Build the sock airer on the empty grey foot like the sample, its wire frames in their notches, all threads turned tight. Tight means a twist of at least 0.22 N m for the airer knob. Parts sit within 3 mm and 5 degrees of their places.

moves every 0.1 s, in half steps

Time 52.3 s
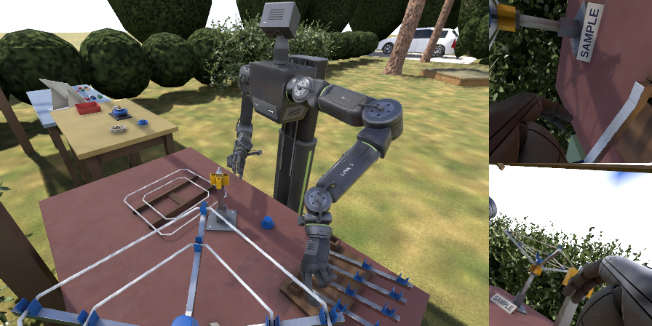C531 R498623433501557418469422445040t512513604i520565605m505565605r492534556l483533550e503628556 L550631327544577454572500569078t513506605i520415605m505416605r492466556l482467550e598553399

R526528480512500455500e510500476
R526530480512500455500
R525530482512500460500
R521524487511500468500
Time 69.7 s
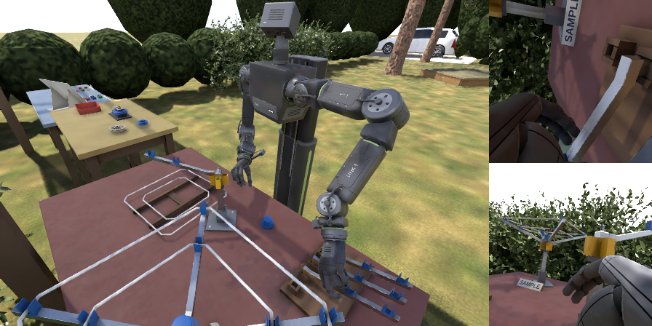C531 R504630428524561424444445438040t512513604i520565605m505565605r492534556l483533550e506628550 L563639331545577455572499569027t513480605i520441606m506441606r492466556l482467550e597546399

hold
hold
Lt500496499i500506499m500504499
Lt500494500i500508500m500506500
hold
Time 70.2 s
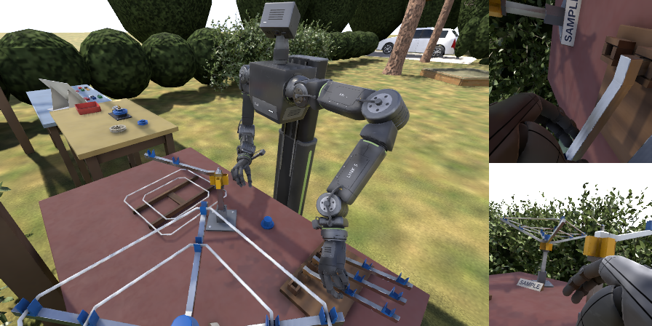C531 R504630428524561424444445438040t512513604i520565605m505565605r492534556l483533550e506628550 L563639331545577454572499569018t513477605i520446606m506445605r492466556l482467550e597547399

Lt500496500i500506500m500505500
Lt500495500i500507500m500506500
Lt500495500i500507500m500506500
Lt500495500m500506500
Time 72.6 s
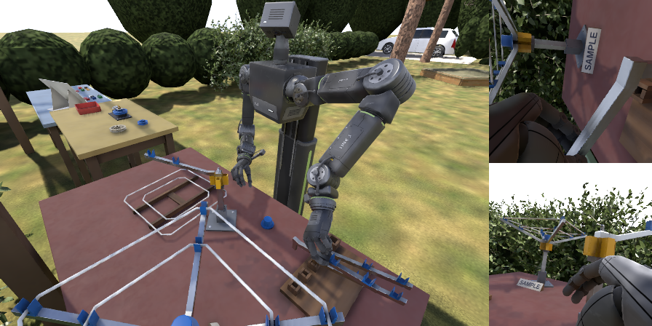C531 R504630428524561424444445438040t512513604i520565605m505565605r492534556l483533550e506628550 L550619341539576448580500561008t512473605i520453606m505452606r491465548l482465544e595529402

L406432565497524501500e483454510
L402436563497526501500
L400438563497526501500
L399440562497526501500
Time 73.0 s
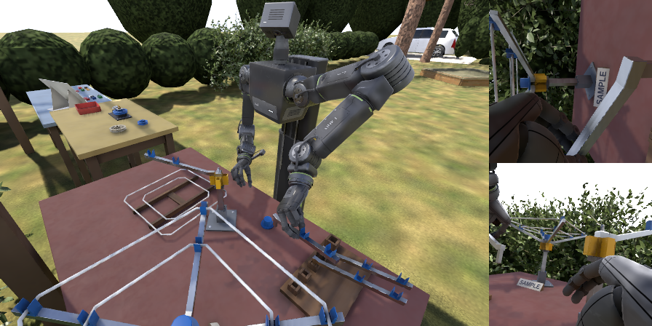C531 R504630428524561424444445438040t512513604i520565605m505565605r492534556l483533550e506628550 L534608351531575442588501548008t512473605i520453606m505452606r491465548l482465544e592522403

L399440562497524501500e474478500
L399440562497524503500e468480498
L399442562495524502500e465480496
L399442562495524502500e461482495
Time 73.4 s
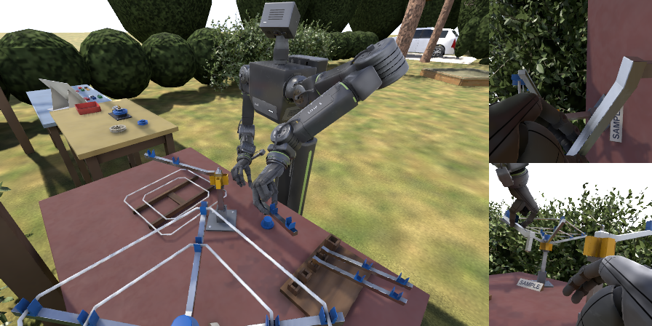C531 R504630428524561424444445438040t512513604i520565605m505565605r492534556l483533550e506628550 L516599361522574436593503536008t512473605i520453606m505452606r491465548l482465544e587518403

L399442560495524502500e454480496
L397442561494524504500e447474497
L397446561492526503500e439472501
L396450563492526503500e434472503
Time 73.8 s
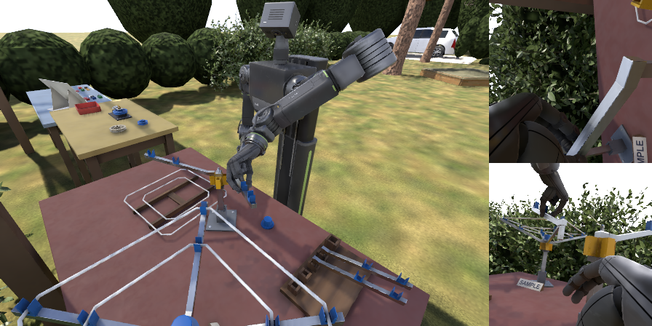C531 R504630428524561424444445438040t512513604i520565605m505565605r492534556l483533550e506628550 L498589371512571431597505522008t512473605i520453606m505452606r491465548l482465544e578514403

L404458560494526504500e435474505
L412468555496524505500
L430478544497520503500
L448488532497514503500
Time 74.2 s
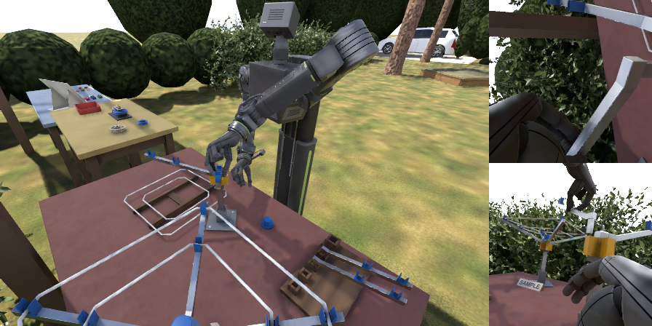C531 R504630428524561424444445438040t512513604i520565605m505565605r492534556l483533550e506628550 L484584379502569428599507509008t512473605i520453606m505452606r491465548l482465544e567509404

L470492520
L487496510499504502500
hold
Lt503490497i499508497
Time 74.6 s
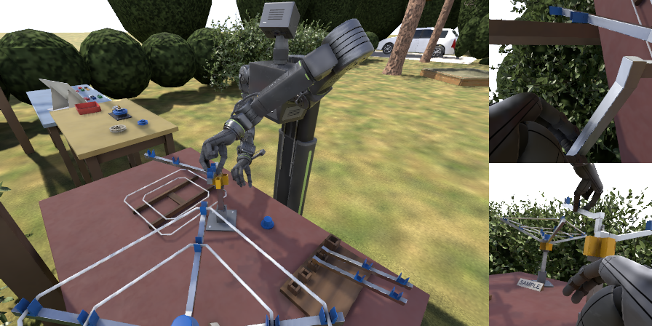C531 R504630428524561424444445438040t512513604i520565605m505565605r492534556l483533550e506628550 L481584381499569428600508506008t512473605i520453606m505452606r491465548l482465544e564509404

hold
L499498502
L497500501500506500500
L494504500499510497500
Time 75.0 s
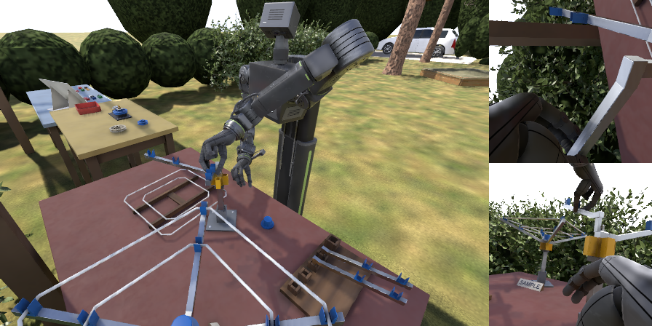C531 R504630428524561424444445438040t512513604i520565605m505565605r492534556l483533550e506628550 L481584381498569428600508505008t513473605i521454606m505452605r491465548l482465544e564509404

L494506500498512495500
L493506501498510495500
hold
hold
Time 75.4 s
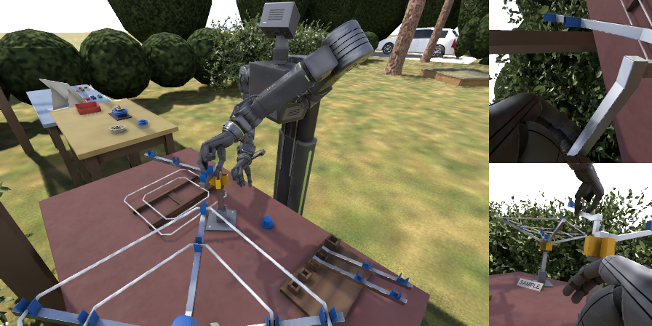C531 R504630428524561424444445438040t512513604i520565605m505565605r492534556l483533550e506628550 L479585380496568427600505499008t513473605i521454606m505452605r491465548l482465544e563510404

hold
hold
L499498502498498499500
L499498502494496498500
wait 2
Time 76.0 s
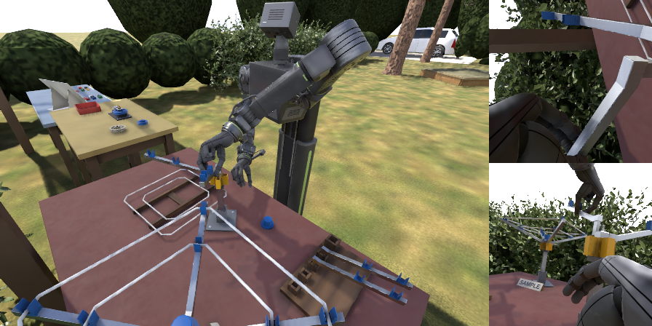C531 R504630428524561424444445438040t512513604i520565605m505565605r492534556l483533550e506628550 L479585380498567426600504501008t513473605i521454606m505452605r491465548l482465544e562509404

hold
L501498503
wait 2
L501500503501502503500
L501504503501502507500
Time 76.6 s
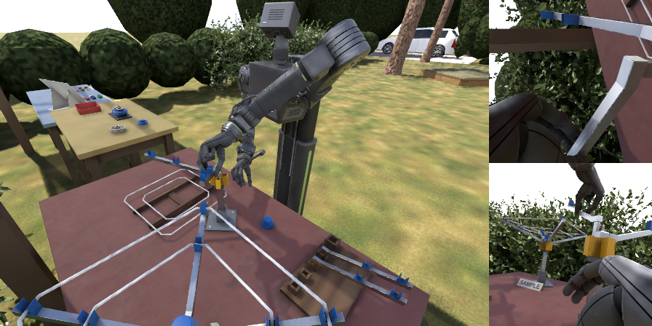C531 R504630428524561424444445438040t512513604i520565605m505565605r492534556l483533550e506628550 L479585380498567426600504501008t513473605i521454606m505452605r491465548l482465544e562509404

L504510502
L504516502
L501518503499502502500
L500518504
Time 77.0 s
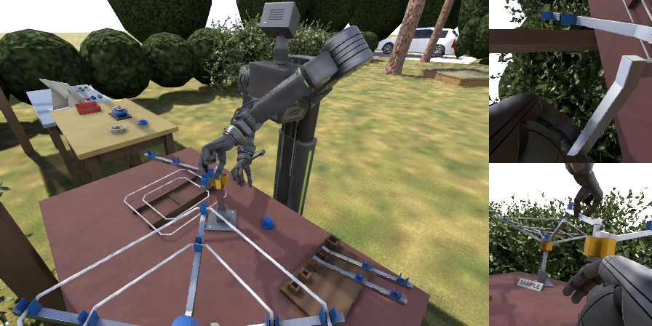C531 R504630428524561424444445438040t512513604i520565605m505565605r492534556l483533550e506628550 L479588380495567426600507500008t513473605i521454606m505452605r491465548l482465544e563513402

hold
hold
hold
hold
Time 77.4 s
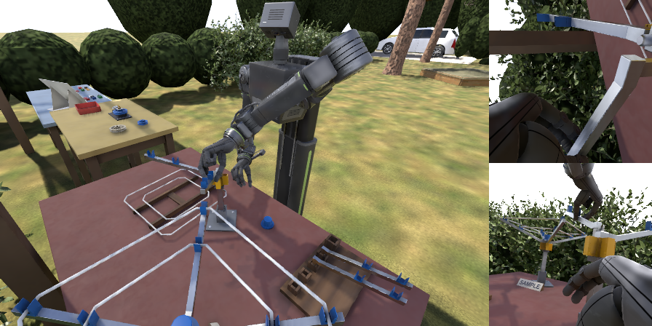C531 R504630428524561424444445438040t512513604i520565605m505565605r492534556l483533550e506628550 L479589380494567426600508499008t513473605i521454606m505452605r491465548l482465544e563514401

hold
L501506503497500501500
L500514504493500501500
L501522503
L499524502
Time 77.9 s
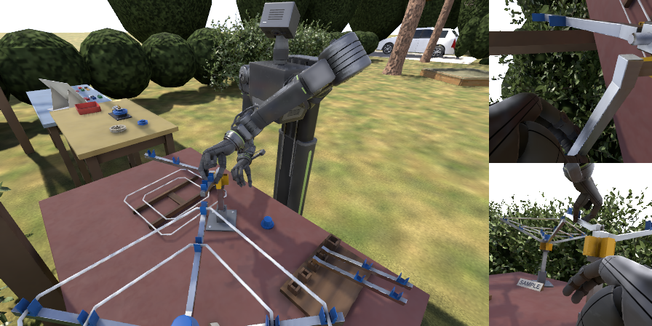C531 R504630428524561424444445438040t512513604i520565605m505565605r492534556l483533550e506628550 L479591380494565424600508499008t513473605i521454606m505452606r491465548l482465544e562516400

L500522500
L502520501
L502512501499500502500
hold
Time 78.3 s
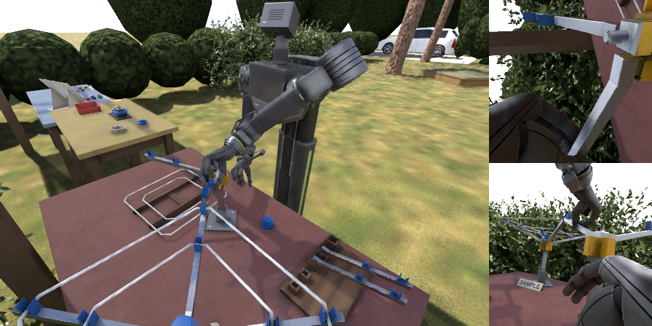C531 R504630428524561424444445438040t512513604i520565605m505565605r492534556l483533550e506628550 L479595380494565424600508499008t513473605i521454606m505452606r491465548l482465544e561519399

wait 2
Lt502492498i498505498m500503498
Lt501497499i499502499m500501499
Lt500501500i500499500m500499500
Lt500501500i500499500m500499500
Lt500502500i500498500m500498500
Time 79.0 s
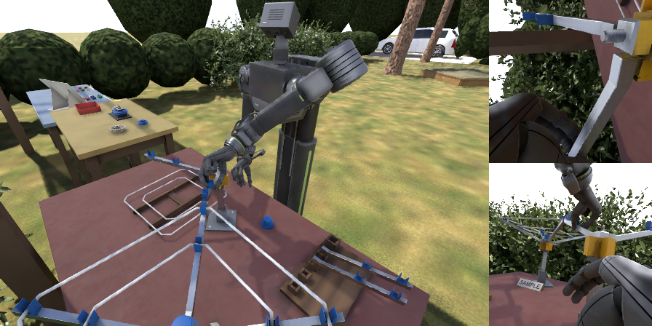C531 R504630428524561424444445438040t512513604i520565605m505565605r492534556l483533550e506628550 L479596380494565424600509499011t513475605i521452606m505451606r491465548l482465544e561519398

Lt500502500i500498500m500497500
Lt500505500i500493500m500494500r500500501l500500501
Lt500507500i500489500m500492500r500500503l500502502
Lt500504500i499491500r500501503l501502503
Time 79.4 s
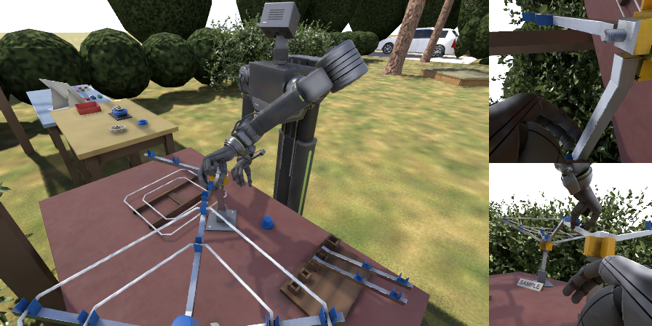C531 R504630428524561424444445438040t512513604i520565605m505565605r492534556l483533550e506628550 L479595380494565424600509499021t513479605i521446606m505445606r491465549l482466544e561519398

Lt500501500r501502503l500501502
Lr501502503
Lr500501503l500500501
Lr500500502l500500501
L500498504r500500502l500500501
Ll500500501
Lr500499502l501500503
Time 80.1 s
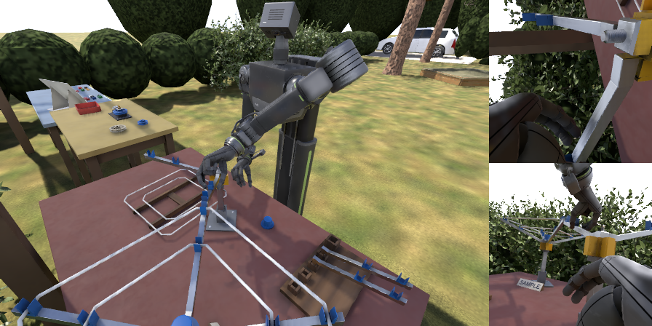C531 R504630428524561424444445438040t512513604i520565605m505565605r492534556l483533550e506628550 L479595380494565424600509499026t513480605i520441606m505441606r492467555l482467548e561519398

L501494507
L504486517
L503474529
L505466541
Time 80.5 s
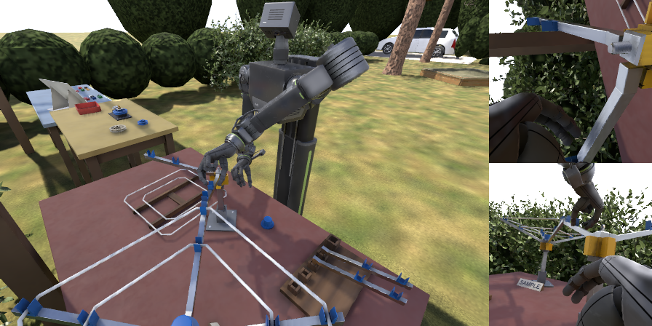C531 R504630428524561424444445438040t512513604i520565605m505565605r492534556l483533550e506628550 L480593383494565424600509499026t513480605i520441606m505441606r492466556l482467550e561518399

L505462545e497466518
L514466538501498498500e508470516
L531476524503496499500e522478514
L563492500503490497500e557498504
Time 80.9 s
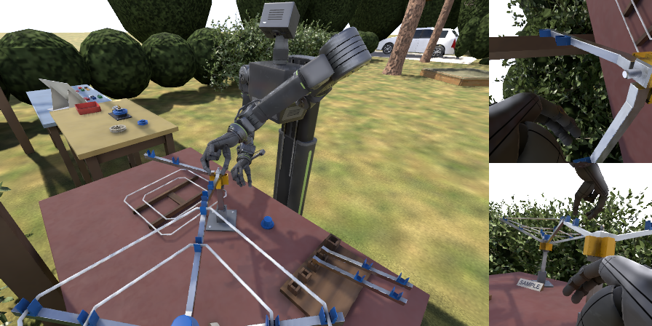C531 R504630428524561424444445438040t512513604i520565605m505565605r492534556l483533550e506628550 L482588388494565424600508500026t513480605i520441606m505441606r492466556l482467550e563513402

L591506479506484496500e584512500
L609522463509480495500e600526498
L614532454510476496500e602530504
L613542452512474498500e591526510
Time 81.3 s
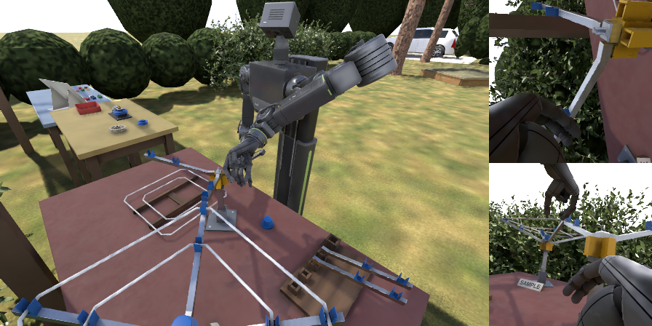C531 R505630428524561424444445438040t512513604i520565605m505565605r492534556l483533550e506628550 L501592381505569428599506512026t513480605i520441606m505441606r492466556l482467550e579516401

L612548449512472498500e574518515
L611554446512472498500e560508518
L610558444513472499500e547504517
L608560443513470499500e538506513
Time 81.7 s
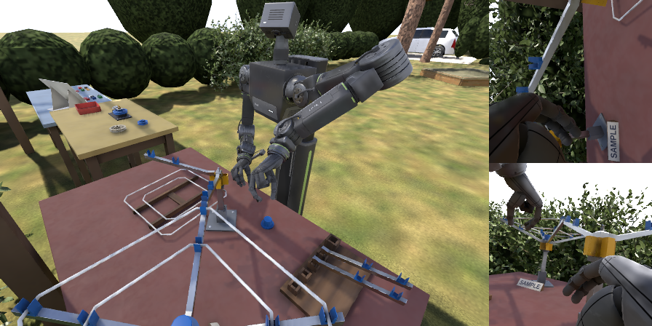C531 R504630428524561424444445438040t512513604i520565605m505565605r492534556l483533550e506628550 L519602372515574435596505528026t513480605i520441606m505441606r492466556l482467550e590519404

L606562442514468502500e530508510
L606564442514466502500e524512506
L606566442514466504500e521516502
L604564442514466504500
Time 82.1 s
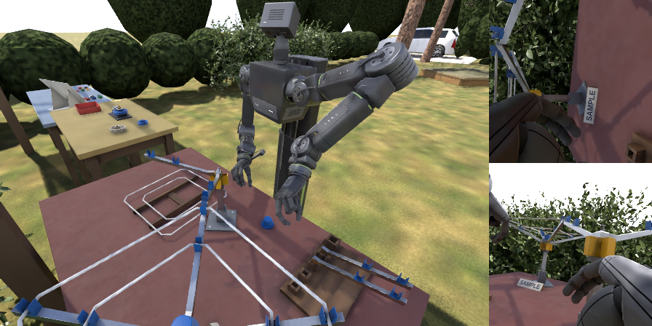C531 R504630428524561424444445438040t512513604i520565605m505565605r492534556l483533550e506628550 L537613362525580446589503546026t513480605i520441606m505441606r492466556l482467550e595521406

L604562442513466505500
L605560440513468505500
L606556438513470505500
L605550440511472505500
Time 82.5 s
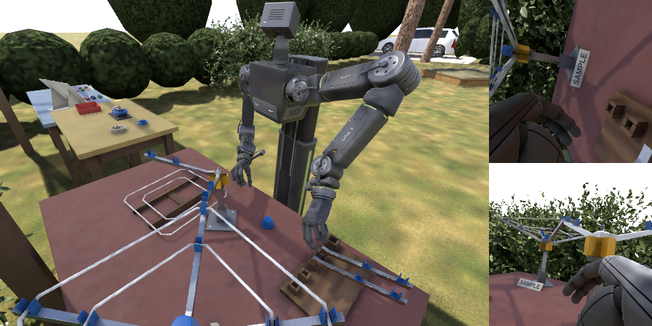C531 R504630428524561424444445438040t512513604i520565605m505565605r492534556l483533550e506628550 L555624352531585458579501561026t513480605i520441606m505441606r492466556l482467550e599525405

L600542442509476504500
L579532455506482502500
L554520468
L528508484500494500500
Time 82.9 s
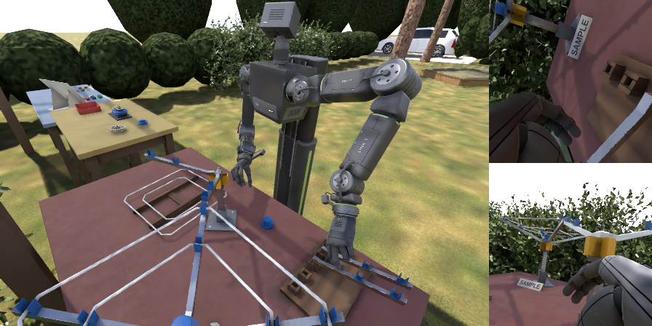C531 R504630428524561424444445438040t512513604i520565605m505565605r492534556l483533550e506628550 L568630344534587464573500569026t513480605i520441606m505441606r492466556l482467550e601529405

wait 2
L501498503
hold
L502500501
L506512496
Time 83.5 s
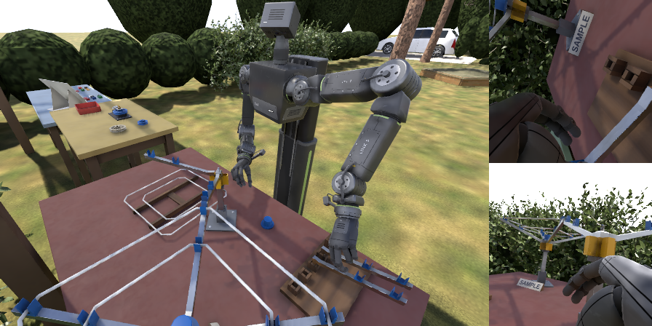C531 R504630428524561424444445438040t512513604i520565605m505565605r492534556l483533550e506628550 L569630343534587465572500570026t513480605i520441606m505441606r492466556l482467550e601529405

L511524489500502500500
L514534486
L514534486497502501500
L513530490
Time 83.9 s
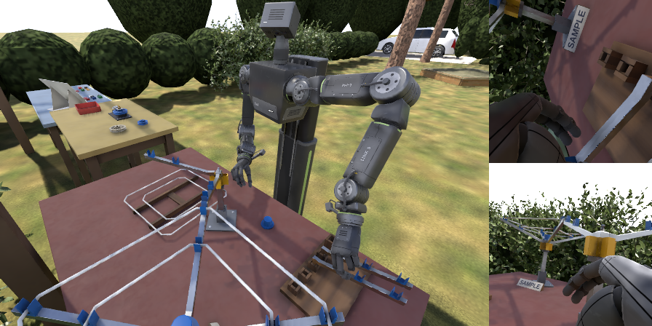C531 R504630428524561424444445438040t512513604i520565605m505565605r492534556l483533550e506628550 L571635341534587464572500569026t513480605i520441606m505441606r492466556l482467550e601534404

L511524494
L509514495
L503506499500500500500
hold
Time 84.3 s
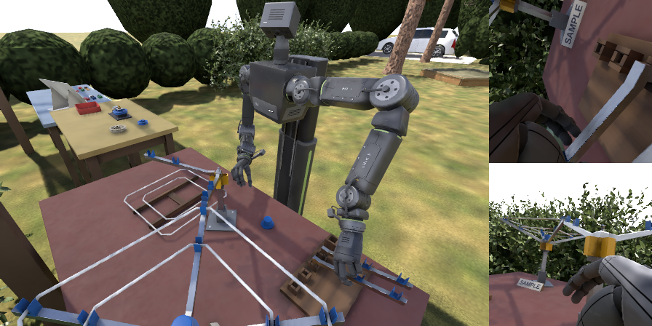C531 R504630428524561424444445438040t512513604i520565605m505565605r492534556l483533550e506628550 L572639339533587463573501569026t513480605i520441606m505441606r492466556l482467550e602538403

hold
L501498503
Lt500496500i500506500m500503500
Lt500494500i500508500m500506500
Lt500494500i500508499
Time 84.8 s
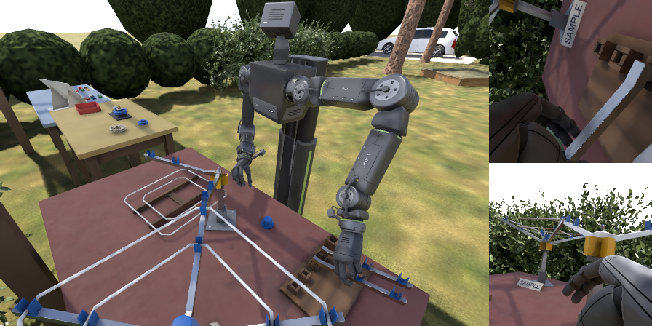C531 R504630428524561424444445438040t512513604i520565605m505565605r492534556l483533550e506628550 L572639339534587464573501569020t513477605i520445606m505444606r492466556l482467550e602538403

Lt500494500i500508499m500506500
Lt500495500i500507500m500506500
Lt500495500i500506500m500506500
Lt500499499i499500499m500506499
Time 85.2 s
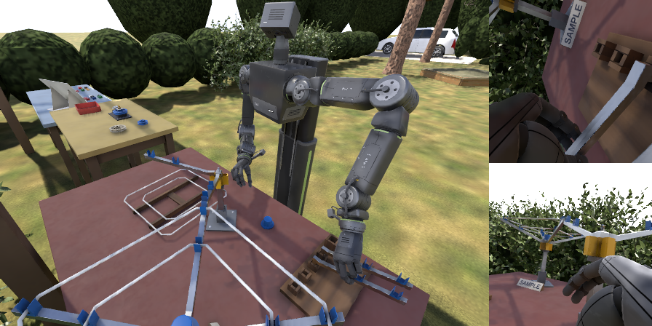C531 R504630428524561424444445438040t512513604i520565605m505565605r492534556l483533550e506628550 L572639339533587464573501569009t513473605i521451607m505451606r492466556l482467550e602538403

Lt500496499i499503499m500502499
Lt501491497i499506498m500502498r500500499l500500499
Lt501487497i499508498m500503498r500500497l500500498
L501494503t501488497
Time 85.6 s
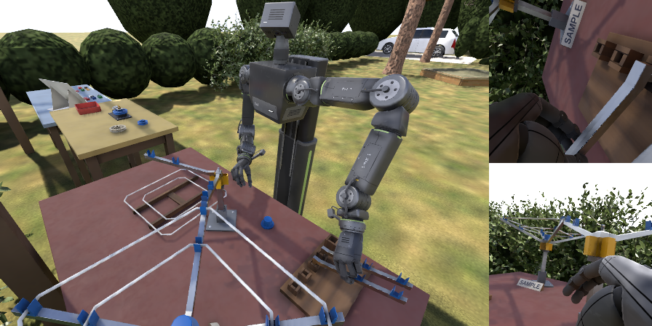C531 R504630428524561424444445438040t512513604i520565605m505565605r492534556l483533550e506628550 L572639339534587464573501569008t513473605i521452606m506452605r492466555l482467549e602538403

L501482503t501489497l500500498
L499466502r500500498l500500498
L499454502m499504498r500500498
L499452502
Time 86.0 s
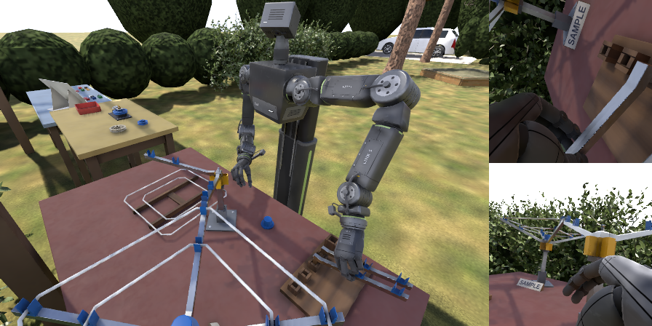C531 R504630428524561424444445438040t512513604i520565605m505565605r492534556l483533550e506628550 L572635339534587464573501569008t513472605i521452606m506451605r492466552l482467547e602534404

L501464503r500500498l500499498
hold
hold
Lr500500498l500499498
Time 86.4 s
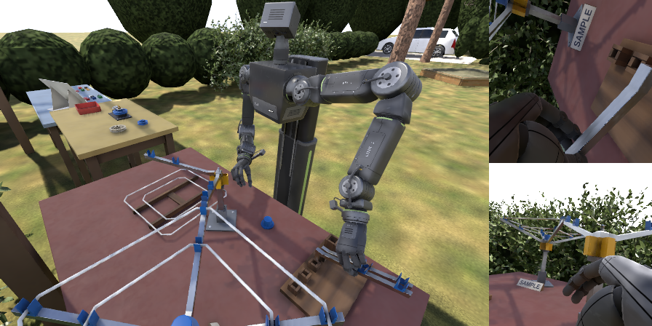C531 R504630428524561424444445438040t512513604i520565605m505565605r492534556l483533550e506628550 L572630339534587464573501569008t512472605i521452606m505451605r492466550l482466545e602531405

hold
R500498506 L498496504
R491500527500504500500 L495492507500506500500
R479504550500508500500 L489486511500512500500r499499499
R465508585499512502500 L477474519500522500500
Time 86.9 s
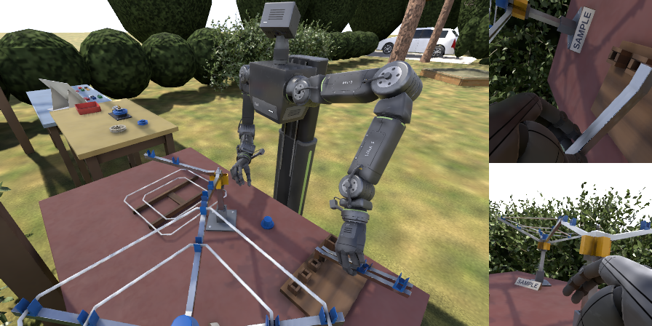C531 R503631431522561424443445439040t512513604i520565605m505565605r492534556l483533550e507628554 L571630340533587463575501567008t512472605i521452606m505451605r492466548l482465543e602530405

R455512609499514502500 L467464527498532499500
R448514626498516504500 L457454536498540499500
R444514630497518503500 L453448541498544499500
R446514631497518503500 L449446546500546500500
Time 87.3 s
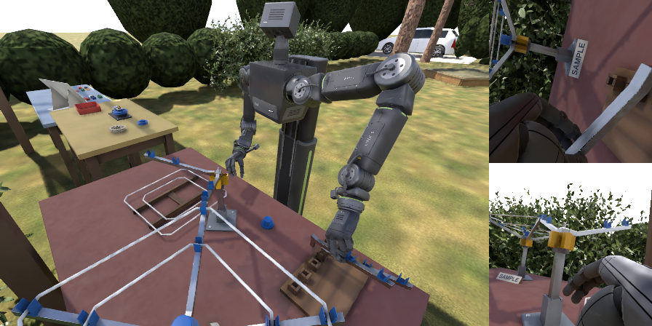C531 R495633451515561422438444445040t512513604i520565605m505565605r492534556l483533550e510628572 L564623344524586456587501550008t512472605i521452606m505451605r491465548l482465543e605526409

R444514630499518502500 L447446549499548502500
R446514631499518502500 L444446557497548501500
R444514630499518502500 L442444561497548501500
R444516630498518504500 L441444569497548501500
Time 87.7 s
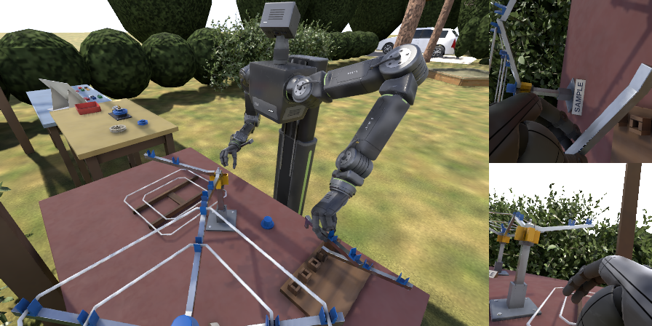C531 R485635473506560420434443452040t512513604i520565605m505565605r492534556l483533550e516621591 L555614353511586450597501524008t512472605i521452606m505451605r491465548l482465543e609521415

R444516630498518504500 L440444572499548502500
R444516629498518504500 L440446577498548504500
R448514621499518502500 L440448581498548504500
R457512599499514502500 L442450582497548503500
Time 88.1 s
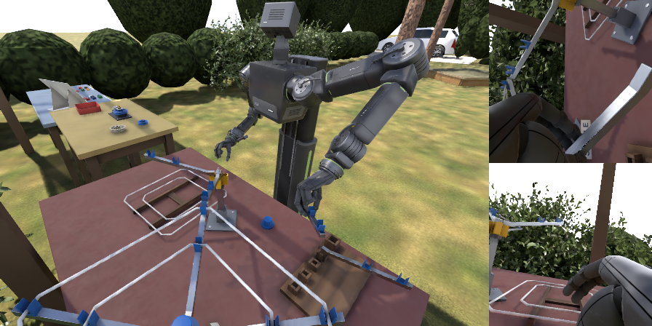C531 R475638495497560420430441459040t512513604i520565605m505565605r492534556l483533550e524612605 L544605366495585448600503496008t512472605i521452606m505451605r491465548l482465543e614519421

R468510571499510502500 L444452583497548501500
R481506540 L445456581497548501500e521506522
R490504518500504500500 L447460580497548501500e523514518
L451464577498548504500e521522511
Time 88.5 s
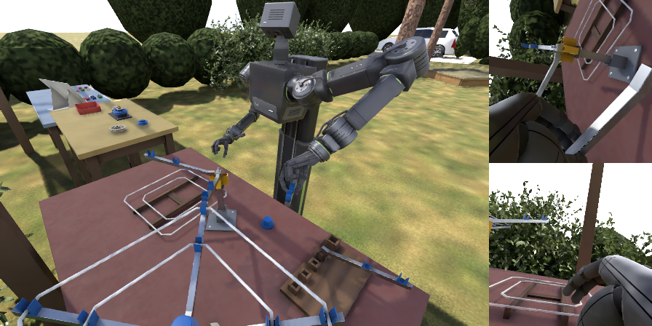C531 R471639504493559420429441462040t512513604i520565605m505565605r492534556l483533550e527608609 L535597380481584449595503468008t512472605i521452606m505451605r491465548l482465543e617518425

R499500502 L454468574498548504500e516522504
L456472570498548504500e512524496
L456474569497548501500e506528490
L458476565497548501500e502528484
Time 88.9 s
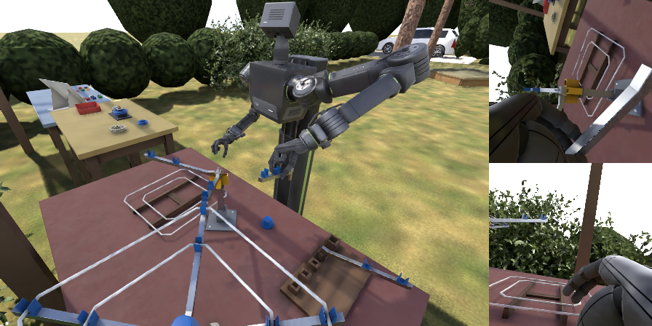C531 R471639504493560420429441462040t512513604i520565605m505565605r492534556l483533550e527608609 L527592392466583456582503443008t512472605i521452606m505451605r491465548l482465543e619522425

L459478561497548501500
L463482558499548502500
L464484555499548502500
L467484553497548501500
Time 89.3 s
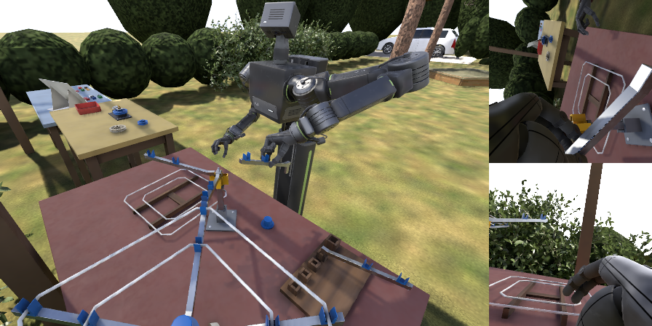C531 R471639504493560420429441462040t512513604i520565605m505565605r492534556l483533550e527608609 L520589403454582466563503422008t512472605i521452606m505451605r491465548l482465543e618526421

L468486552497548501500
L469488550497546501500
L469490548499546502500
L469490548499546502500
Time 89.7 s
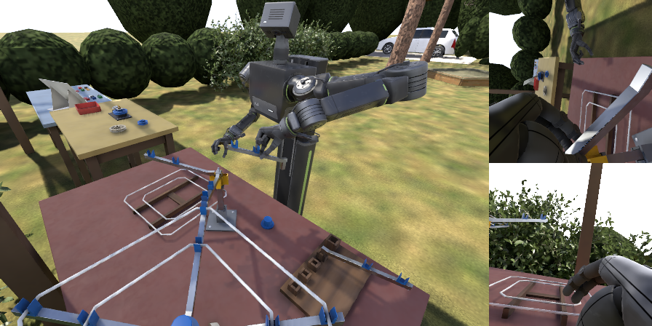C531 R471639504493560420429441462040t512513604i520565605m505565605r492534556l483533550e527608609 L515587411446581478539502408008t512472605i521452606m505451605r491465548l482465543e615531415

L470492546499548502500
L470494546498548499500
L471494544498548499500
L473496545498548499500
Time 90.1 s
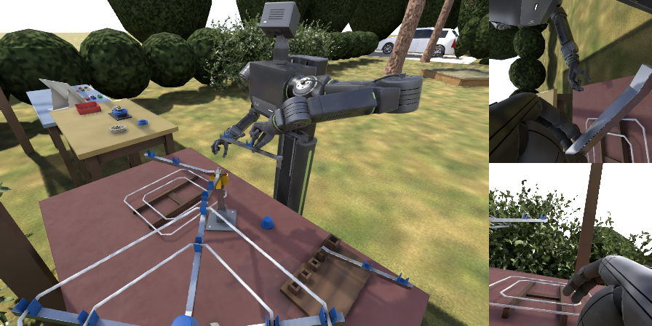C531 R471639504493560420429441462040t512513604i520565605m505565605r492534556l483533550e527608609 L510585420442581494512501401008t512472605i521452606m505451605r491465548l482465543e608538407

L473496543500546500500
L473498543500546500500
L473498543500546500500
L475500544500548500500
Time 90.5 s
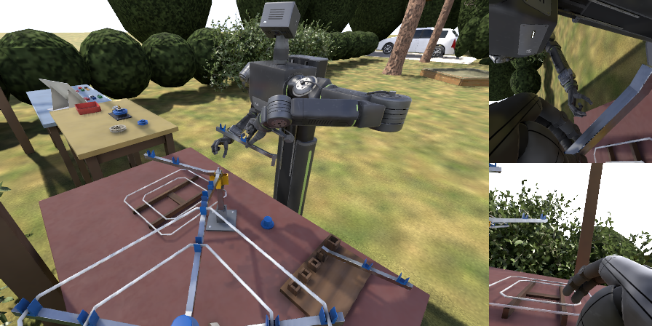C531 R471639504493560420429441462040t512513604i520565605m505565605r492534556l483533550e527608609 L505585427442581510484500401008t512472605i521453606m505451605r491465548l482465543e597549399

L477502545500548500500t503489497r500499499
L477504545500546500500
L478504547500546500500e416552478
L478506547500546500500e420520480
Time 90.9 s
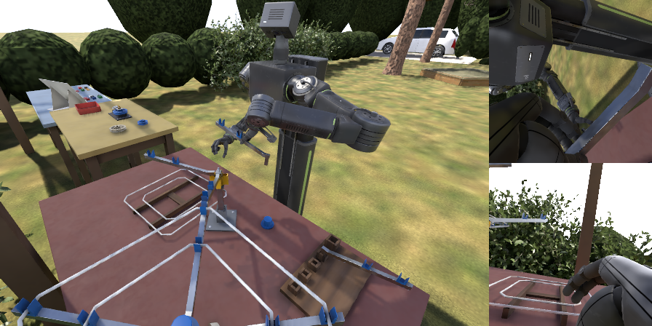C531 R471639504493560420429441462040t512513604i520565605m505565605r492534556l483533550e527608609 L502586435447581525457501410008t513472605i521452606m505451605r491464547l482465543e584560394

L479508550500548500500e417484481
L481510551500548500500e421460482
L485512552498546499500e424452486
L486514555499546497500e418454490
